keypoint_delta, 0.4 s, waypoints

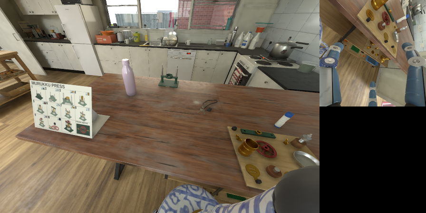R 414 466 -56, 44 58 68, 89 -40 -23, 142, tips 0 -82 147, 71 41 147, -71 41 147. Base. Head 14 40. Camera 563, 0 64 77, 100 0 0

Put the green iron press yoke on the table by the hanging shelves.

R500499499499501499499501499 B536495520 E499500
